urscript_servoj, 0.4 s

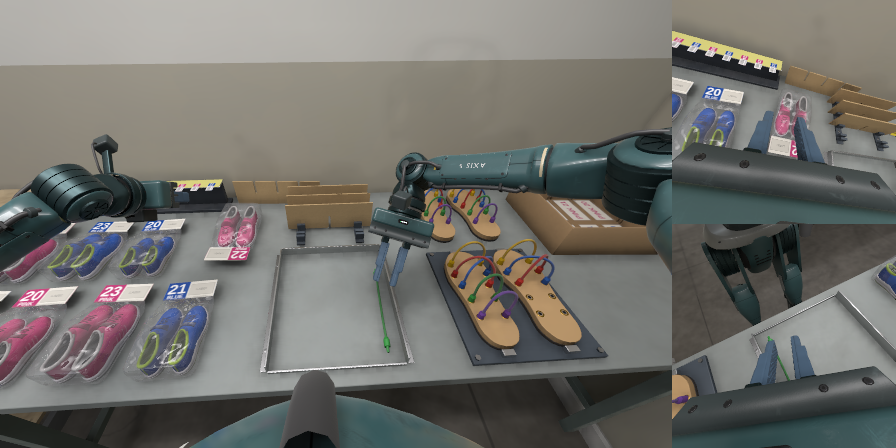R joints 95 29 -118 76 -35 87 -130, 411 -120 140, -64 34 -69, 35 93 13, 21. L joints 49 60 -46 109 43 -59 -137, 591 306 216, 80 -7 -60, -5 -100 5, 31. Torso joints 443. Base. Camera 113 -6 539, 75 -5 -66, -7 -100 0
servoj([1.6650, 0.5139, -2.0520, 1.3253, -0.6154, 1.5244, -2.2692]) # right
rq_move(207) # right
servoj([0.8605, 1.0526, -0.8007, 1.8981, 0.7432, -1.0311, -2.3848]) # left
rq_move(184) # left
set_torso([0.443])
set_base([0.000, 0.000, 0.0000])

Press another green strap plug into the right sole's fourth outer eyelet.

servoj([1.5592, 0.3396, -2.1391, 1.2487, -0.8451, 1.4951, -2.4001]) # right
servoj([0.8559, 1.0530, -0.8019, 1.8979, 0.7394, -1.0256, -2.3829]) # left
set_torso([0.446])
set_base([0.000, 0.000, -0.0001])
